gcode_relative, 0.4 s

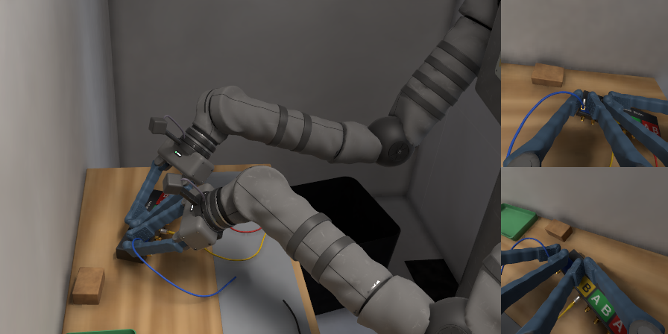R 695 -1 42, 58 49 -65, 64 -76 1, 0. L 688 55 45, 79 -18 -58, -11 -98 16, 8. Camera 551 819 721, -5 -83 -56, -100 2 6

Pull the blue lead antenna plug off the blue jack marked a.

T1 G91 G1 X-0.1 Y-0.1 Z0.0
T2 G91 G1 X0.0 Y-0.5 Z-1.2 A-0.2 B0.3 C0.0 S17.7
